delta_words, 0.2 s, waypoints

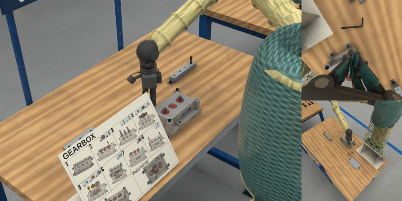R -31 1118 1475, 0 100 0, -9 0 100, 4. Base. Camera 1242, -1 60 80, 100 2 0

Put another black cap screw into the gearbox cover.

R left 1 down 10 cw 1 close 4 B500500500
